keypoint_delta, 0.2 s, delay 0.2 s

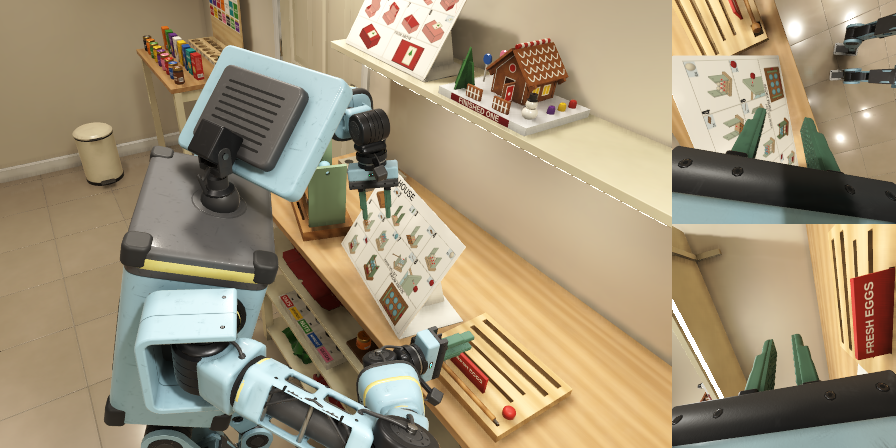R 289 835 743, 90 4 43, -4 100 -1, 20. L 104 671 989, 13 98 -14, -99 14 7, 42. Base. Camera 999, 1 58 81, 100 -1 0

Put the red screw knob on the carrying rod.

R499500501500504499501495499 L499500501 B503492503
